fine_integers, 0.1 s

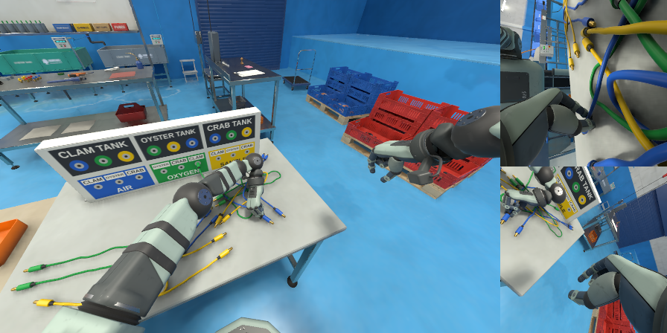R 475 -278 1075, 8 -18 -98, 91 42 0, 10, tips 13 23 105, 13 55 105, 5 37 63, -9 34 56. L 490 9 812, -20 -47 -86, 94 -33 -3, 0, tips 10 -31 105, 14 -45 106, 6 -37 55, -9 -34 49. Base. Head 7 41. Camera 138 8 1368, 74 9 -66, 12 -99 0
47482,-27788,107531,15927,25058,-1653,1034,1278,2307,10477,1277,5516,10537,464,3687,6253,-850,3377,5577,48965,919,81244,22680,16176,-6517,0,1038,-3130,10531,1396,-4548,10614,551,-3685,5509,-860,-3418,4917,0,0,0,1156,7230

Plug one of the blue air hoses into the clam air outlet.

47500,-27775,107522,15932,25065,-1637,1077,1289,2274,10484,1252,5577,10544,451,3677,6251,-852,3377,5587,48948,928,81232,22681,16174,-6516,1178,1238,-2230,10431,1196,-5848,10614,551,-3785,6109,-864,-3276,5346,1,-7,2,1156,7230
